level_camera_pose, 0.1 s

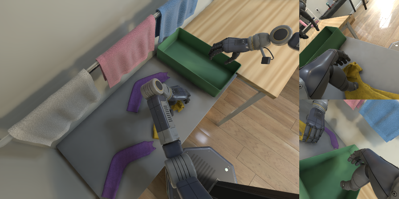R 313 641 480, -25 97 6, -94 -26 24, 64, tips 15 7 124, 21 86 125, 4 86 125, -13 87 122, -27 89 109. L 120 747 295, 7 100 -5, -93 4 -37, 69, tips 15 -5 124, 21 -89 125, 4 -89 125, -13 -89 121, -27 -89 109. Camera 775, -2 92 40, 100 3 0
R578660370475597506406474524064t500500500i500500500m500500500r500500500l500500500 L530687324507600495407504463069t500500500i500500500m500500500r500500500l500500500

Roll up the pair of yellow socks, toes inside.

Rm500499500 L531688324496599491407492463073t500502500i499498500m500498500r500498500l500497499
